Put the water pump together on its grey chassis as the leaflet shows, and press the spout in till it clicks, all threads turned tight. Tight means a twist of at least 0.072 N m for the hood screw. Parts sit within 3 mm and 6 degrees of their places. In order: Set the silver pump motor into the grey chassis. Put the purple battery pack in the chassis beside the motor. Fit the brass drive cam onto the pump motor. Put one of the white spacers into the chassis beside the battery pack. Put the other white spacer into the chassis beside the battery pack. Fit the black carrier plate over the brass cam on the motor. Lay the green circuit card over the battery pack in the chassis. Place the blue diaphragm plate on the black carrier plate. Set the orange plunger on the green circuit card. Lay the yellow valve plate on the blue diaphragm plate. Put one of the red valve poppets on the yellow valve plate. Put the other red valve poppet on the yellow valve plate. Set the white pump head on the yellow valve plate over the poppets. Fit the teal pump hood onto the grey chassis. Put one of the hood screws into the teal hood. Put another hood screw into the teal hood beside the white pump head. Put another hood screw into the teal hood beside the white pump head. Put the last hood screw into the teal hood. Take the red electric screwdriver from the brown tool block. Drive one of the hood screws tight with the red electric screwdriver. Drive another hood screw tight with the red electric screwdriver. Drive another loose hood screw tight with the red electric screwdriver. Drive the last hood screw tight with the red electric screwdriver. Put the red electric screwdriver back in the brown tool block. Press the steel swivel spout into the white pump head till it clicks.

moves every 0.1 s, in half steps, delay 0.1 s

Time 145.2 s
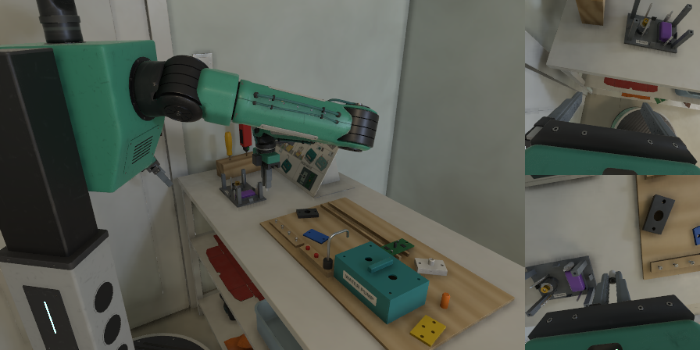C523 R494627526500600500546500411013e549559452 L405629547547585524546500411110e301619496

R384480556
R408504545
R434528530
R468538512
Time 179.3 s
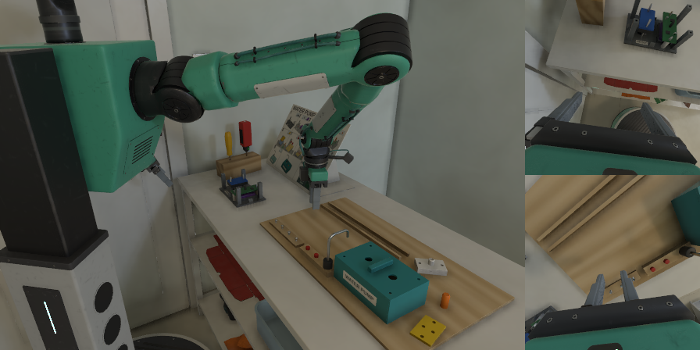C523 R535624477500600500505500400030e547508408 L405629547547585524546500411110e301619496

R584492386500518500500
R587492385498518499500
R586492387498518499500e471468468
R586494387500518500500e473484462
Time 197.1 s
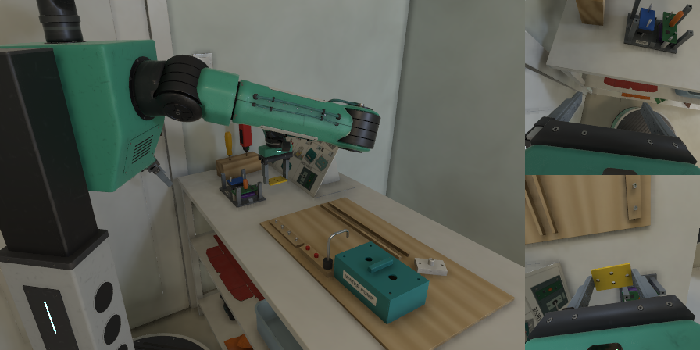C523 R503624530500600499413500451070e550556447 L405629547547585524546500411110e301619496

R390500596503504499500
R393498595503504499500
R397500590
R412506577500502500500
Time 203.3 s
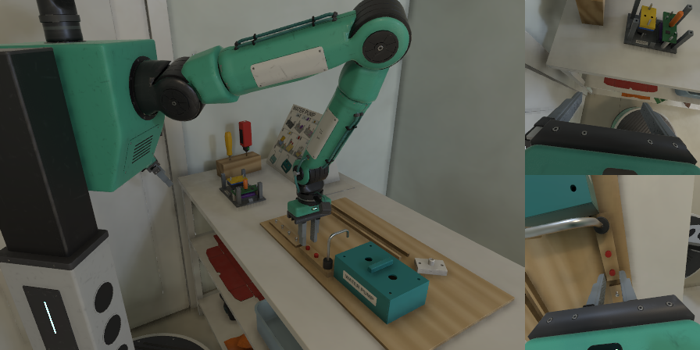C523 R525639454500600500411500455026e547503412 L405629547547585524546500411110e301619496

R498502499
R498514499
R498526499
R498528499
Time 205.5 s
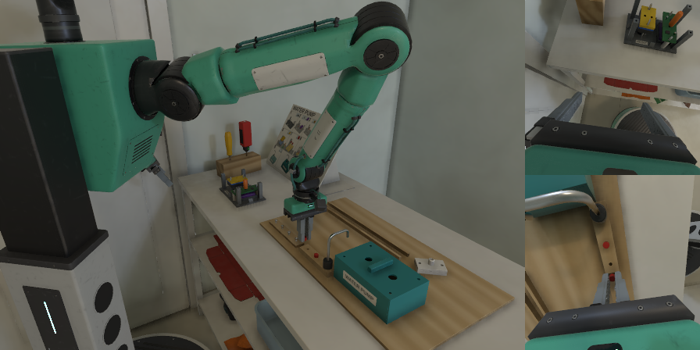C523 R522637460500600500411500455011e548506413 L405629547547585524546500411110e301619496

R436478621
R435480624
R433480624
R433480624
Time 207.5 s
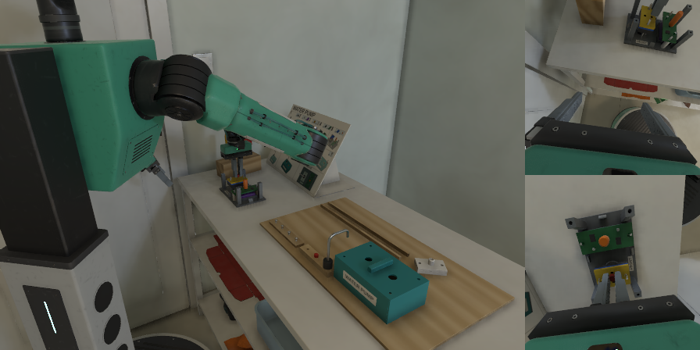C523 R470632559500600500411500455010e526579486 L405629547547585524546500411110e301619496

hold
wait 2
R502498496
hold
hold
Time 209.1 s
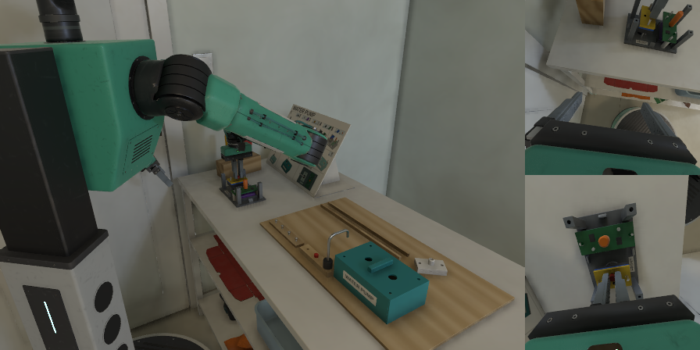C523 R470634559500600500411500455010e526580485 L405629547547585524546500411110e301619496

R499508497
R501510498503500499500
R500508500
hold
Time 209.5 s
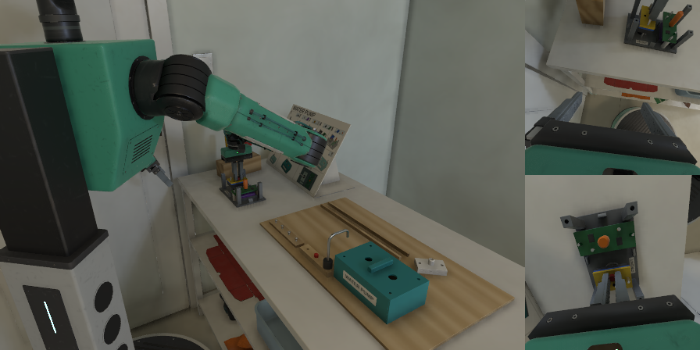C523 R470636559500600500411500455010e526581485 L405629547547585524546500411110e301619496

hold
R500498500
hold
hold
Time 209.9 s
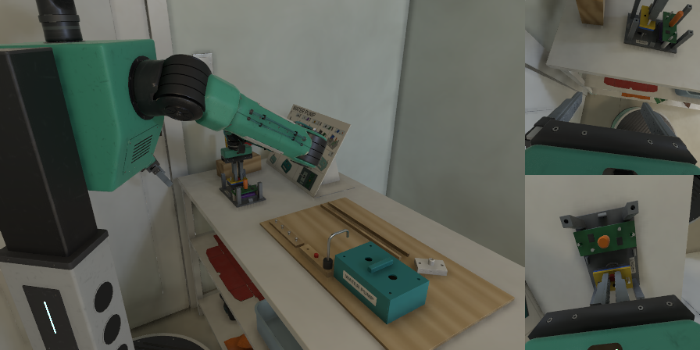C523 R470636560500600501411501455010e526581485 L405629547547585524546500411110e301619496

hold
R499498497500500500510
R499498497500500500507
hold
hold
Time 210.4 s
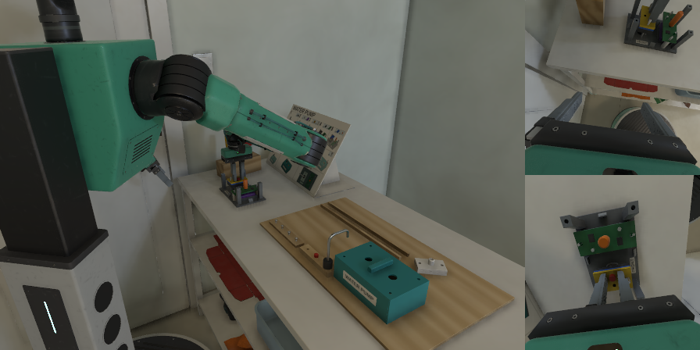C523 R470636560500600501411501455017e526581485 L405629547547585524546500411110e301619496

hold
R498486499
R499468497
R510446476
R523434447
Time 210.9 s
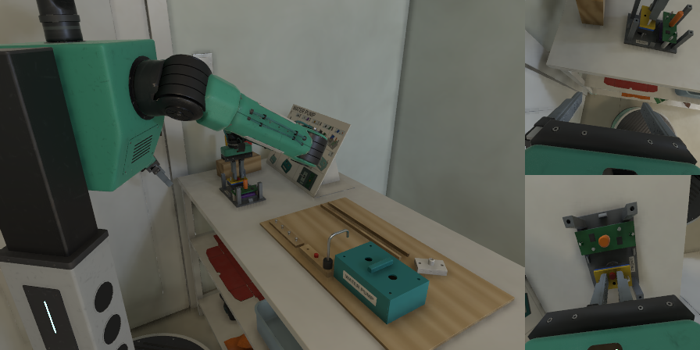C523 R470633560500600501411501455017e527580485 L405629547547585524546500411110e301619496

R541452415
R553484392
R561508380
R562512377497500501509
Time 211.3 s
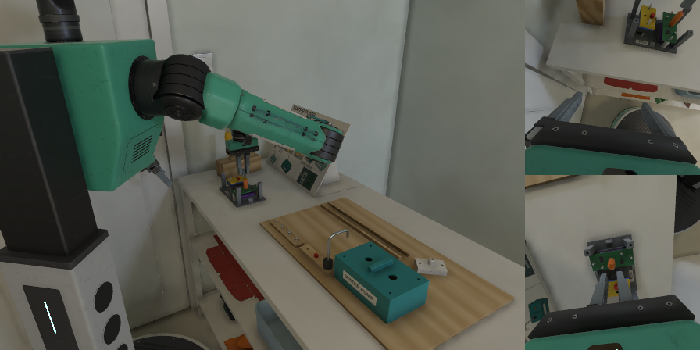C523 R478625544501600502411501455017e537573472 L405629547547585524546500411110e301619496

R561510376
R560510378
R560512378
R560510378
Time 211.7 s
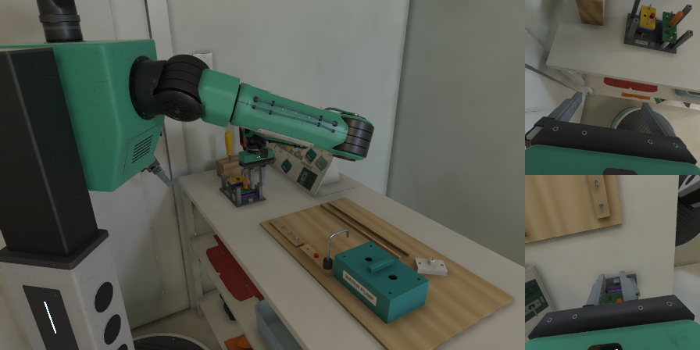C523 R491627519500600501411501455026e548561447 L405629547547585524546500411110e301619496

R560510378
R562510379500502500500
R562510379
R559510380
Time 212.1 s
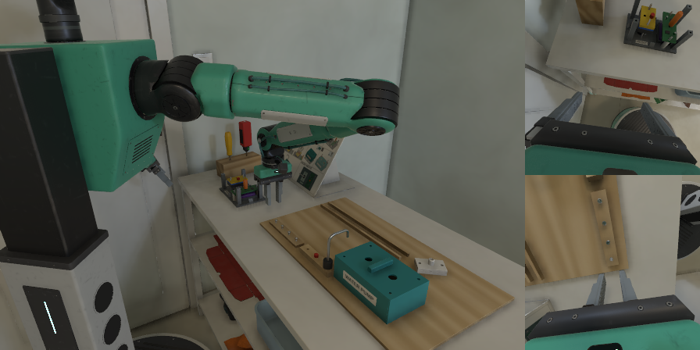C523 R504630494500600501411501455026e553536425 L405629547547585524546500411110e301619496

R560508378
R560508378e474390460
R559510380
R557510385
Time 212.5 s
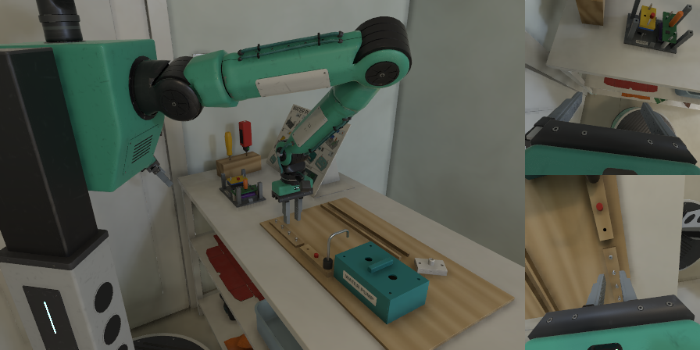C523 R517633469500600501411500455026e549509414 L405629547547585524546500411110e301619496

R548510399
R540510419498500499500
R524516449
R510522476
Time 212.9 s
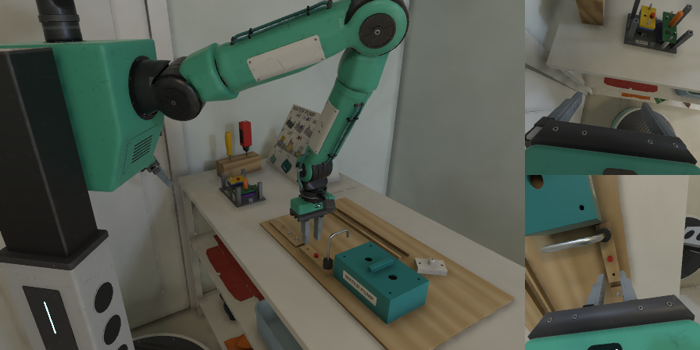C523 R528635449500600501411500455026e544497411 L405629547547585524546500411110e301619496

R499518493
hold
hold
R498496499
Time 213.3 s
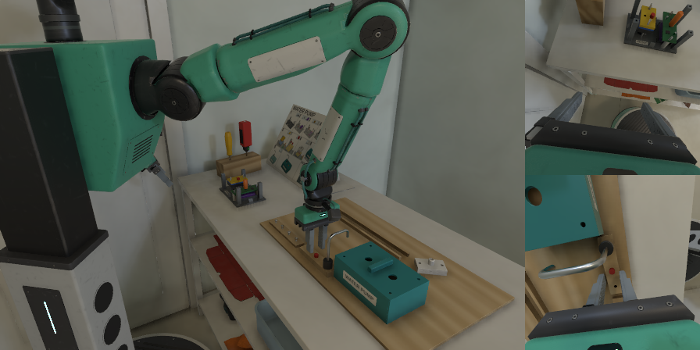C523 R529639446500600500411500455026e545499411 L405629547547585524546500411110e301619496

hold
R498500499
R498512499
R499524497
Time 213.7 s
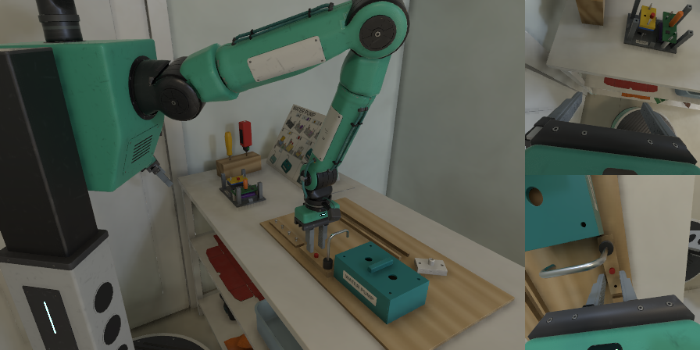C523 R529639446500600500411500455026e545499411 L405629547547585524546500411110e301619496

R499528497
R498524499
R498514499
hold
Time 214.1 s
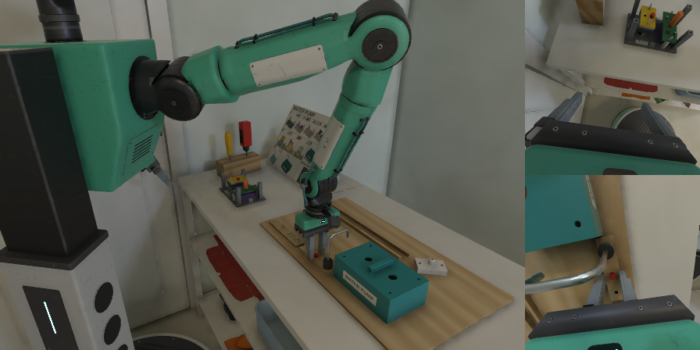C523 R530644446500600500411500455026e547504412 L405629547547585524546500411110e301619496

R498504499500500500474
hold
hold
hold
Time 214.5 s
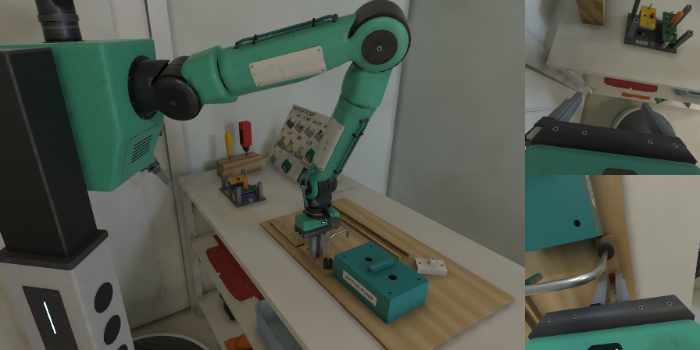C523 R530644446501600500411501455011e547505412 L405629547547585524546500411110e301619496

hold
hold
R496484498
R492464508
R474456545
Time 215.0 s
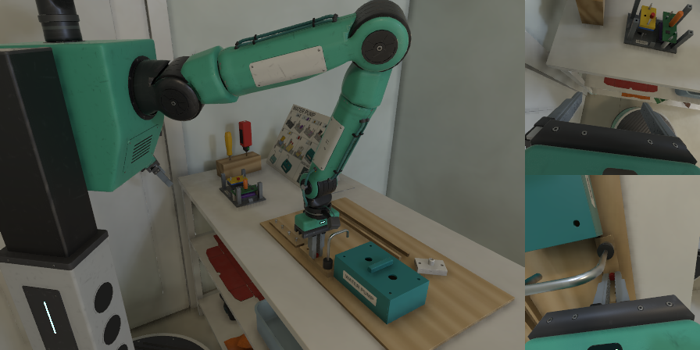C523 R530643446500600500411500455010e547504412 L405629547547585524546500411110e301619496

R454460585
R438470613
R436478621
R435482624
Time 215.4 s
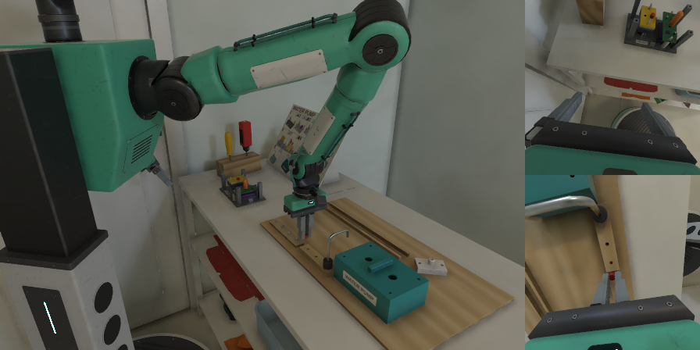C523 R522636461500600500411500455010e548506413 L405629547547585524546500411110e301619496

R436482623
R433482624
R433482624
R433482624
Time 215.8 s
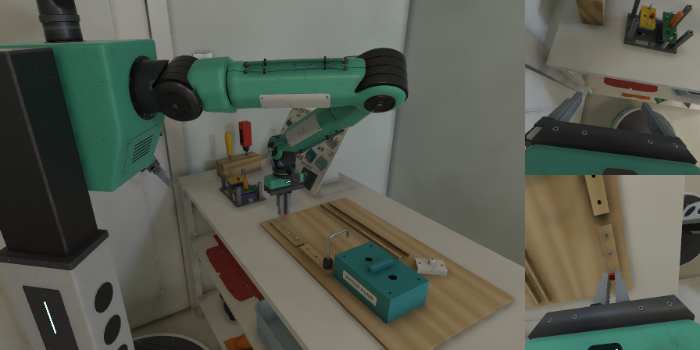C523 R508632486500600500411500455010e552528421 L405629547547585524546500411110e301619496

R433482624
R433482624
R433482624500498500500e466604623
R433480624e460584627
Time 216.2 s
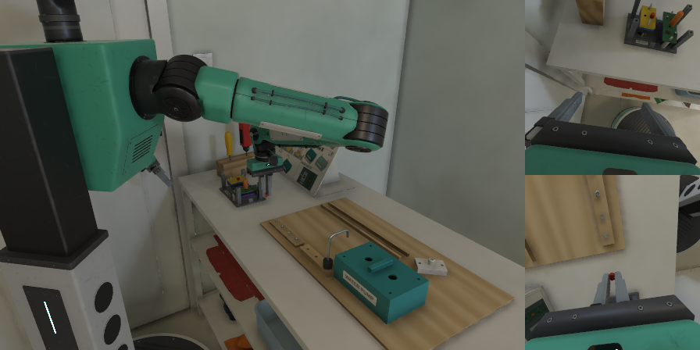C523 R495628512500600500411500455010e550556440 L405629547546585524546500411110e301619496

R434480622
R434482622
R434482622
R434484622
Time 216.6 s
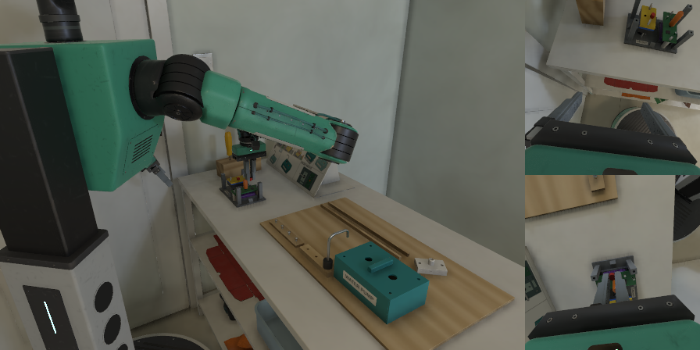C523 R481625538500600499411499455010e540571467 L405629547546585524546500411110e301619496

R440492613503500499500
R454518585
R471544553
R487550520
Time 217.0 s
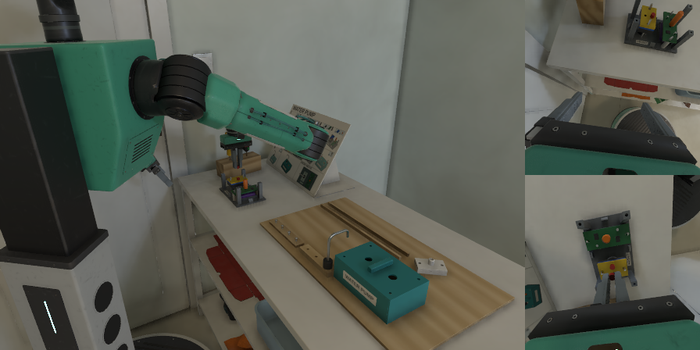C523 R469624561500600499411500455010e526577488 L405629547547585524546500411110e301619496

R498538505
R502520496
hold
hold
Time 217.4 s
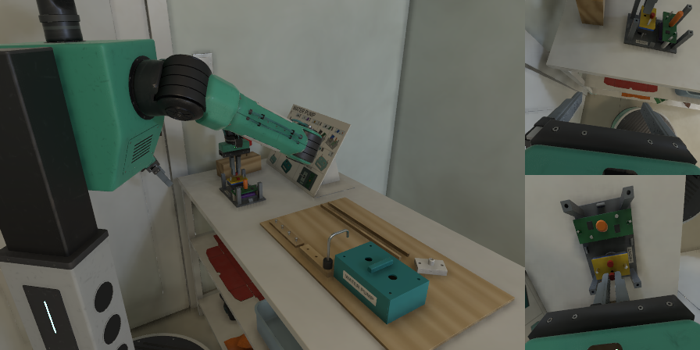C523 R468632564500600500411500455010e523580490 L405629547547585524546500411110e301619496

hold
R500502500
R500506500
R498506499
hold
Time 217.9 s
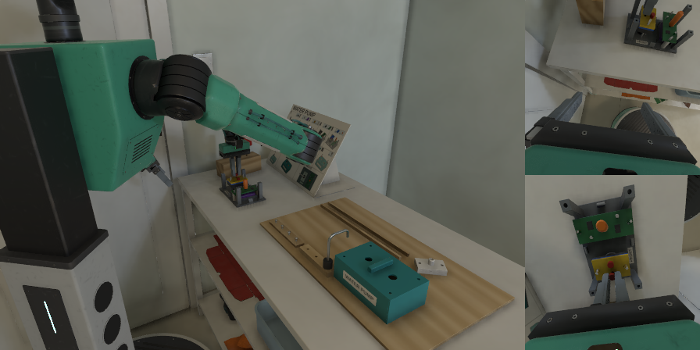C523 R468633564500600500411500455010e523580490 L405629547547585524546500411110e301619496

hold
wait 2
R498500499
R498504499501500498500
R499508497
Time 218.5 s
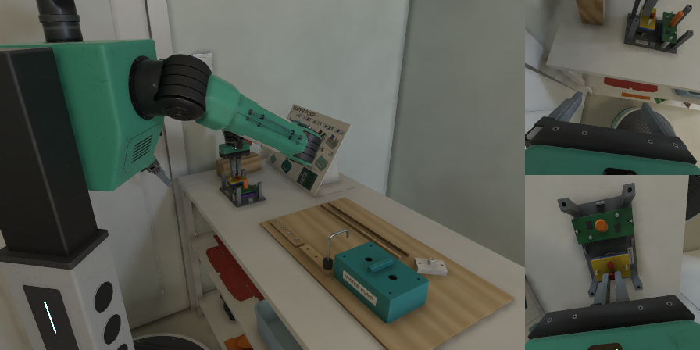C523 R468634564500600500411500455010e523580490 L405629547547585524546500411110e301619496

R499508497
R501510498
R498508499
hold
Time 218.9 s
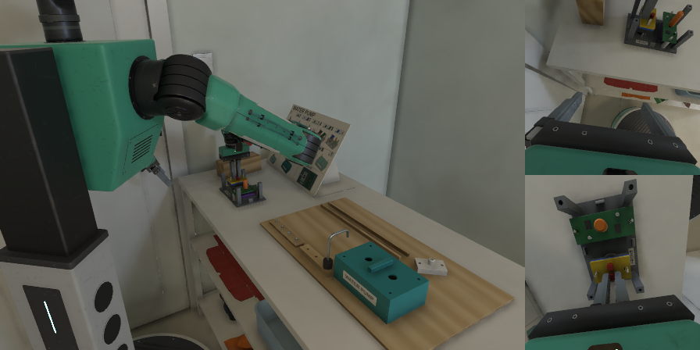C523 R468636564501600500411501455010e523581489 L405629547547585524546500411110e301619496

hold
hold
R498498499
hold
hold
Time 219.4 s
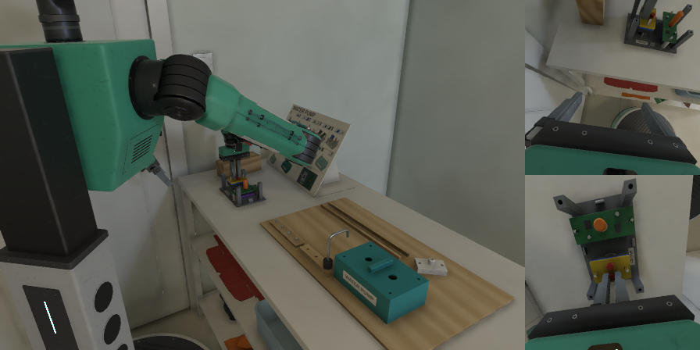C523 R468636565501600500411501455010e522581490 L405629547547585524546500411110e301619496

hold
R501498498500500500510
R501498498500500500507
hold
R498498499
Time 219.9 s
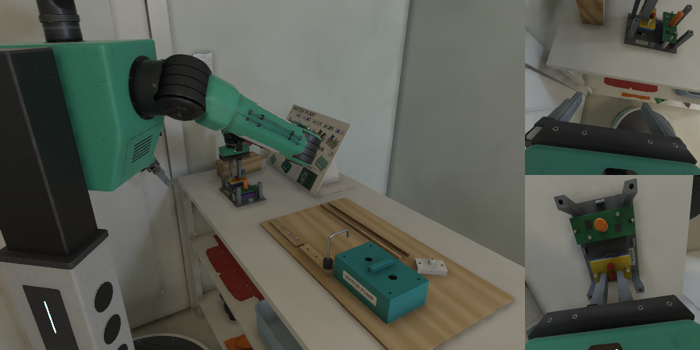C523 R468636565501600500411501455017e523581490 L405629547547585524546500411110e301619496

hold
R499484497
R500466496
R520446478502498501500
R548438451502496501500
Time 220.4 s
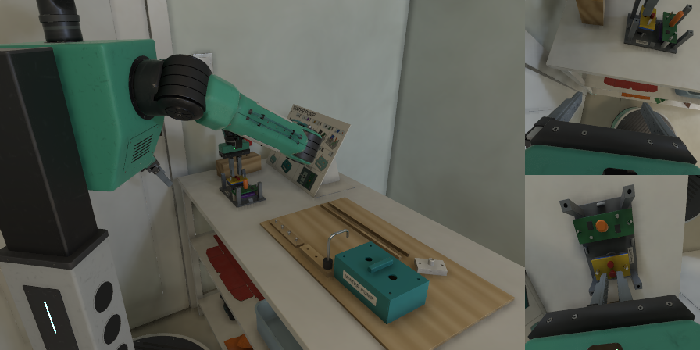C523 R468632564501600500411501455017e523580490 L405629547547585524546500411110e301619496

R577454422500492500500
R594484406497488501540
R603502399497484501540
R605508395500482500537
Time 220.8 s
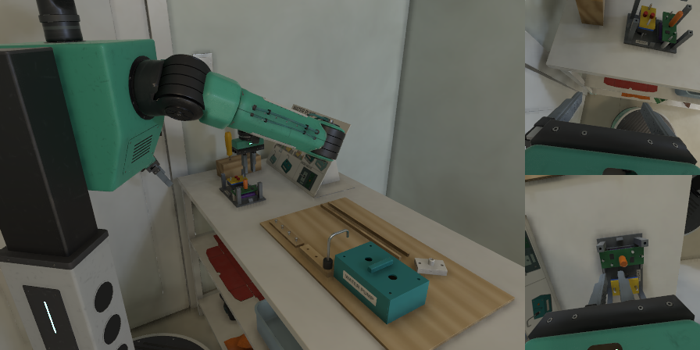C523 R485625548500600500414500449032e536572475 L405629547547585524546500411110e301619496

R602506396500480500500
R602506396500480500500
R604506397497480501500
R605506395498478499500
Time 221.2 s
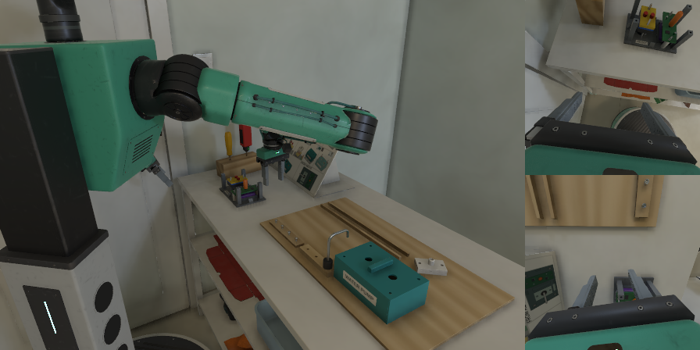C523 R507627527500600501423501437058e549558449 L405629547547585524546500411110e301619496

R602504396500476500500
R600504395500476500500
R602504396500476500500
R604506397500476500500
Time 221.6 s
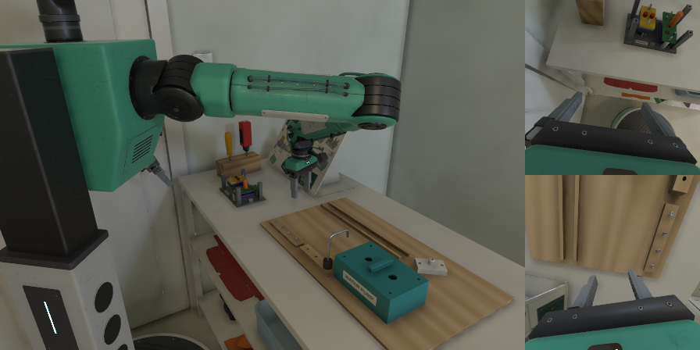C523 R528628505500600500435501424058e553537427 L405629547547585524546500411110e301619496

R604506397500476500500
R601504398500476500500
R602504396500474500500e481432463
R602504396500476500500e481446468
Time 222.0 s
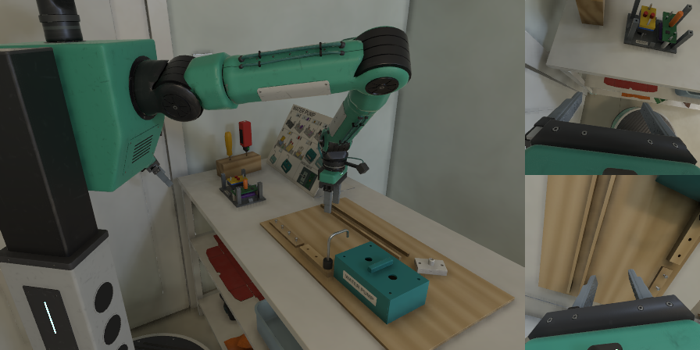C523 R550630484500600500449500414058e550516415 L405629547547585524546500411110e301619496

R604504397500476500500e484460476
R605504395498478499500e487470479
R602506396498478499500
R602506396501480498500
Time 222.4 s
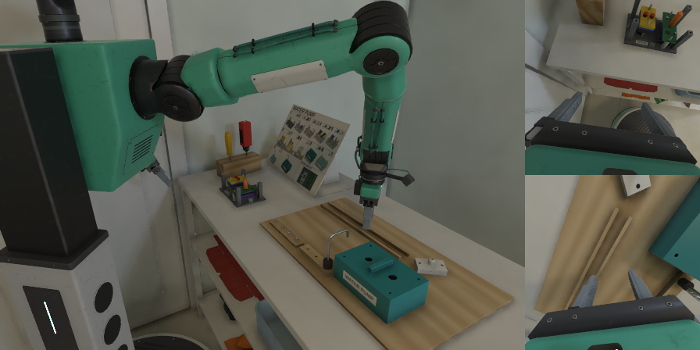C523 R572631463500600500463500407058e547506409 L405629547547585524546500411110e301619496

R602504396501482498500
R600504400500482500500
R587504409498486499500
R574506425498490499500
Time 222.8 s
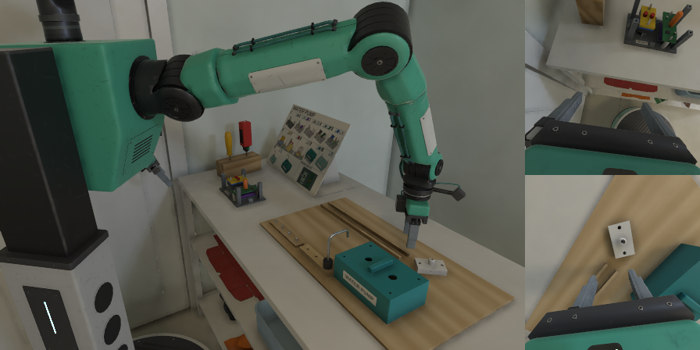C523 R593633442499600500476500403058e546507406 L405629547547585524546500411110e301619496

R548512449499492497500
R525518474
R507516490
hold
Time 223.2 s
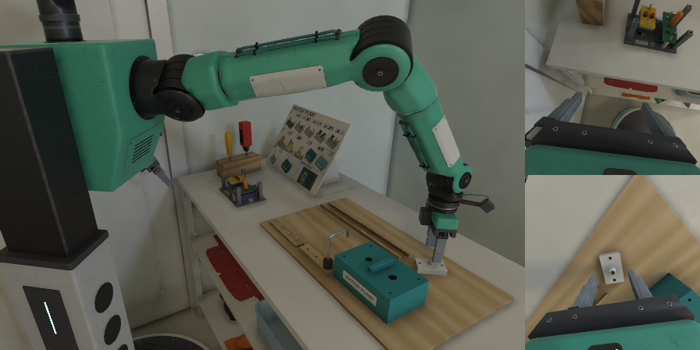C523 R603636434500600500480500402058e547511406 L405629547547585524546500411110e301619496

hold
R496496498500500500500
hold
R498498499
R497508501
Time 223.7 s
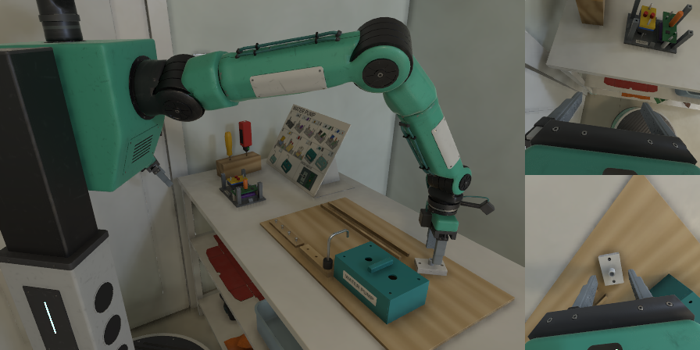C523 R603637433500600500480500402058e547512406 L405629547547585524546500411110e301619496

R497524501
R498536499
R498542499
R498534499
